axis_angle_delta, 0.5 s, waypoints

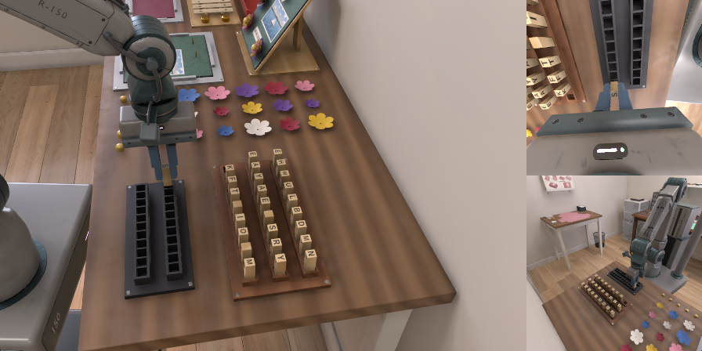R 343 113 60, 1 0 -100, -98 -19 -1, 13. Camera 495 -490 611, 1 73 -68, 100 1 3

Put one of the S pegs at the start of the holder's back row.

position: 0.0 0.0 -1.8; gripper: 0.0
